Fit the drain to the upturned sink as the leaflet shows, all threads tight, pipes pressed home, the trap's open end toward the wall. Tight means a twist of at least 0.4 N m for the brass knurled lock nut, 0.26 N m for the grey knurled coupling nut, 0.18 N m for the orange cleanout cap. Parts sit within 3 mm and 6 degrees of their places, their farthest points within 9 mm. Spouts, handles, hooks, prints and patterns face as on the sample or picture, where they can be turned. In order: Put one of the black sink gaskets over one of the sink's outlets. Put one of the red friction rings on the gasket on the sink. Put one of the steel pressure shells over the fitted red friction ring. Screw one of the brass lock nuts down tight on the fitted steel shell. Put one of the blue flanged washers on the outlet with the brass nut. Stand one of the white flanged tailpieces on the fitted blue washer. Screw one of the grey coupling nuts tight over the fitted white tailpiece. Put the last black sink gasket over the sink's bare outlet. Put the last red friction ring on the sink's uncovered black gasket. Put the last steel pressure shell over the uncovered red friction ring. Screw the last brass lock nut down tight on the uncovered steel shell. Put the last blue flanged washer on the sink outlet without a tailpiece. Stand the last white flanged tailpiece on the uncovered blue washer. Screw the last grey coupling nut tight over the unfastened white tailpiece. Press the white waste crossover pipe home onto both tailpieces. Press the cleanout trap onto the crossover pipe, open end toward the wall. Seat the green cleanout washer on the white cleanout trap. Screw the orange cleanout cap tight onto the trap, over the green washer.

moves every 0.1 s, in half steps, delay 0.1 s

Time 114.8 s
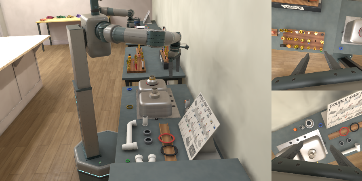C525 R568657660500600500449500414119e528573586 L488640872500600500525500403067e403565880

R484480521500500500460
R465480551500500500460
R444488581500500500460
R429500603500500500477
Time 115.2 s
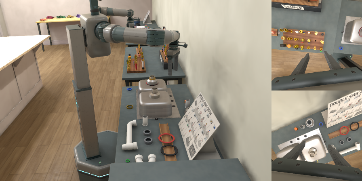C525 R565655663500600500449500414086e529572588 L487640872500600500525500403067e403565880

R420512611e563496580
R417522614e567496591
R417528614 L499498499
R419532616
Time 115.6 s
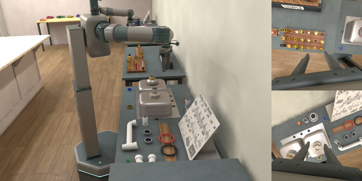C525 R553656681501600499449499414063e539572599 L487640872500600500525500403067e403565880

R419536613
R420540614
R420542611e554532635
R420544611e546534642 Le506504500
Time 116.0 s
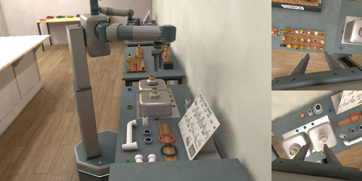C525 R540662700500600499449499414063e550575619 L488640872500600500525500403067e403565880

R422544610e538538647
R422548610e529544650
R423550609
R422552607
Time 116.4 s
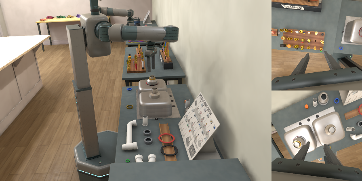C525 R528669719500600499449499414063e557580643 L487640872500600500525500403067e403565880

R423552606
R423554606
R425558607
R426560606e472562635
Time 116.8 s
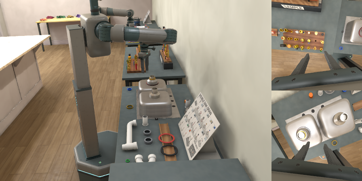C525 R515679737500600499449499414063e557590667 L487640872500600500525500403067e403565880

R425562604e463560632
R426564603e457560624
R426566600e448562618
R429570600e442564611
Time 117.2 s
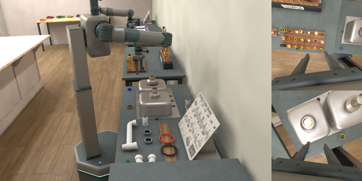C525 R503689755500600499449499414063e552600690 L487640872500600500525500403067e403565880

R429572598e436564605
R432578595
R435584592
R438590587
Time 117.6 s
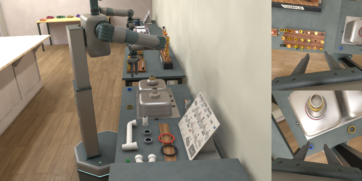C525 R492701772500600499449499414063e542611708 L487640872500600500525500403067e403565880

R441598581
R450606567
R462610551
R477596532
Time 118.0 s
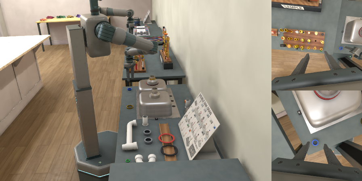C525 R482718786500600498449499414063e528622721 L487640872500600500525500403067e403565880

R489574515
R497542503
hold
R499504499
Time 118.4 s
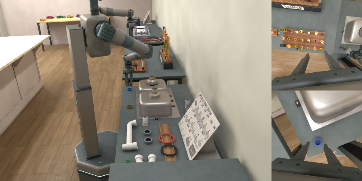C525 R479731790500600499449499414063e520631724 L487640872500600500525500403067e403565880

hold
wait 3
R500498497
R503498494
hold
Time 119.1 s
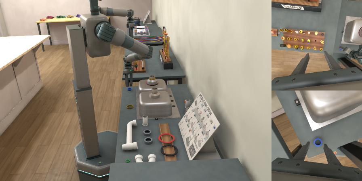C525 R479732790500600500449500414063e520631724 L487640872500600500525500403067e403565880

hold
hold
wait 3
R497508494
R495518491
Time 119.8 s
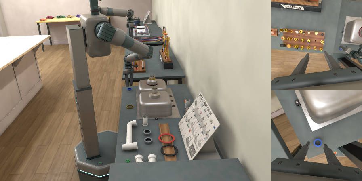C525 R479732790500600500449500414063e520631723 L487640872500600500525500403067e403565880

R493536490
R495548491
R495546494
R497536494
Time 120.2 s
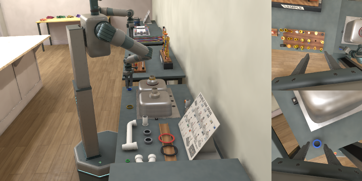C525 R479737789500600499449499414063e519634723 L487640872500600500525500403067e403565880

R497520497
hold
hold
hold
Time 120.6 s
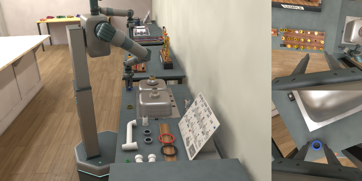C525 R478742788500600499449500414063e516637723 L487640872500600500525500403067e403565880

R499498499500500500460
R499498499500500500460
R499498499500500500460
R500498497500500500490
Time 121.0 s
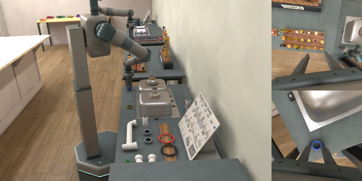C525 R478742789500600499449499414043e516637723 L487640872500600500525500403067e403565880

R499498496500500500490
R499498496500500500490
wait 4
R499482499
R500462497
R504426496500498500500
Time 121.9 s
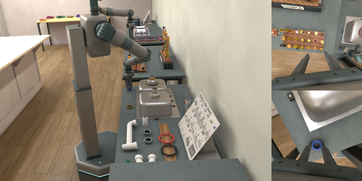C525 R478742788500600499449499414043e517637723 L487640872500600500525500403067e403565880

R512398492500496500500
R523378484500492500500
R538372473500486500500
R553374463500482500500
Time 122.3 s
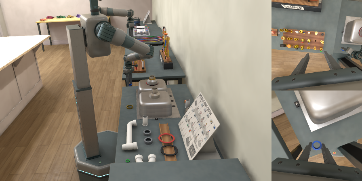C525 R480728788500600500451500413043e524628722 L487640872500600500525500403067e403565880

R566378453499480501500
R576388447499478501500
R585396441499478501500
R593406436499476499500
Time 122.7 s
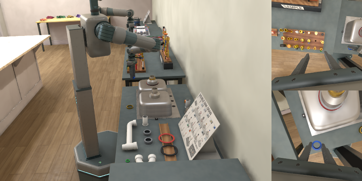C525 R490707781500600500460500408043e537614715 L487640872500600500525500403067e403565880

R599414433499476499500
R605424431499474499500
R608432428499474501500
R612444427499472501500
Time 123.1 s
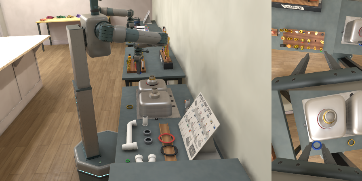C525 R506693771501600500474500404043e548600701 L487640872500600500525500403067e403565880

R615460424500470500500
R605490428500470500500
R592516437500472500500
R561536457499480499500
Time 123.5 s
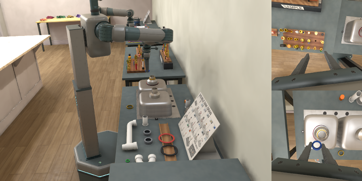C525 R525686759500600500490500400043e555592684 L487640872500600500525500403067e403566880

R534542477e501516483
R510532491e499512499
R502518496
hold
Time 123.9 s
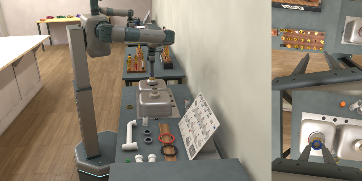C525 R533692754500600499499499400043e556593678 L488640872500600500525500403067e403566880

hold
hold
hold
hold
